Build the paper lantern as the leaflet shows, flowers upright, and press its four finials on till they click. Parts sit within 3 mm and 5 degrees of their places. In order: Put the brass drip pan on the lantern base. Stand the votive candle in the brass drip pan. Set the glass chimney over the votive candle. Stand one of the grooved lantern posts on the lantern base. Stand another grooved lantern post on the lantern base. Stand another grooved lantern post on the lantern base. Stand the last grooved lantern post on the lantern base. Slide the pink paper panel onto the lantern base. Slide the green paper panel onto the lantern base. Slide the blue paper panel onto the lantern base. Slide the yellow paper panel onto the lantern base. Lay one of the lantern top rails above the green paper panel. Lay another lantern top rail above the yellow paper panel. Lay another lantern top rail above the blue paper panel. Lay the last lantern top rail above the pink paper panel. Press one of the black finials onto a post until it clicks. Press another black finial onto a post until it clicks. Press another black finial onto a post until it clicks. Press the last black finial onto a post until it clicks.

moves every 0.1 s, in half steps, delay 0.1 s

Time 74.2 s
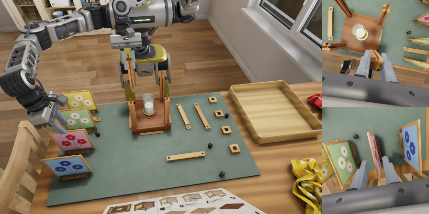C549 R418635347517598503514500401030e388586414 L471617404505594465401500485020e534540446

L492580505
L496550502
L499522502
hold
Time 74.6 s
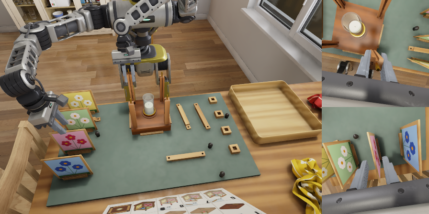C549 R418635347517598503514500401030e388586414 L470632405504594465401499486020e528544441

L500500500
hold
L500500500
L500504500
L500508500
L501510498
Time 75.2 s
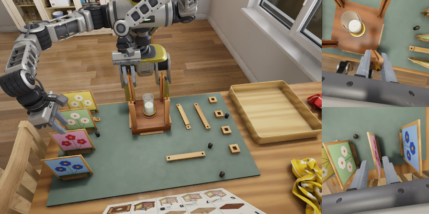C549 R418635347517598503514500401030e388586414 L470633405504594465401499486020e527545441

L501510498
L500510500
L499510502
L500510500
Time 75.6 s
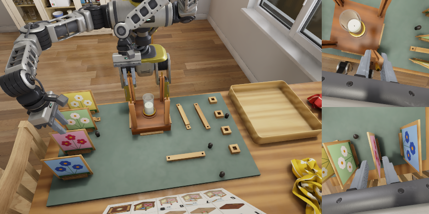C549 R418635347517598503514500401030e388586414 L470635405504594465401499486020e527546440

L500510500
L500510500
L500510500
L500510500
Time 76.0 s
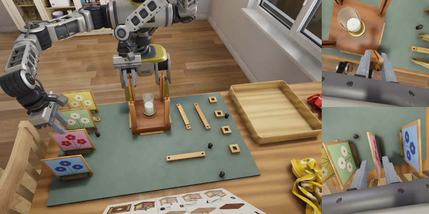C549 R418635347517598503514500401030e388586414 L470638405505594465401499486020e526546439

L500510500
L500512500
L500510500
L500506500
